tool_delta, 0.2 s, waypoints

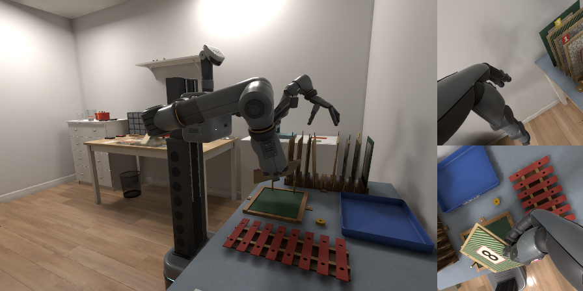R 152 183 613, 16 51 85, 21 82 -53, 0, tips 16 40 123, 24 55 125, 6 55 124, -13 42 57. L 503 116 1097, 0 100 0, -89 0 46, 96, tips 17 13 122, 29 -106 123, 6 -107 125, -18 -107 121. Base. Camera 348, -1 19 98, 100 3 0

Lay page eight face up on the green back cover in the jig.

R482518502510510513501t503524489i499487494m500489494r500499500 L500500500 B500500500
